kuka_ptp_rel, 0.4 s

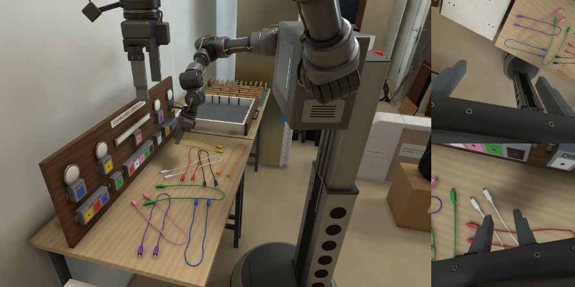R joints 81 30 -109 109 -57 -37 150, 537 -172 966, 42 9 -90, 21 -98 0, 32. L joints -26 147 36 91 -83 49 126, 481 400 1400, 0 0 -100, 0 -100 0, 110. Torso joints 887. Base. Camera 339 948 1572, 2 -87 -49, -100 -2 0

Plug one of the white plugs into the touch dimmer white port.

R: PTP_REL {A1 -0.70, A2 0.22, A3 -0.05, A4 -0.82, A5 2.81, A6 0.24, A7 -5.66}
L: PTP_REL {A1 -0.06, A2 0.01, A3 -0.06, A4 -0.11, A5 0.02, A6 0.01, A7 -0.10}
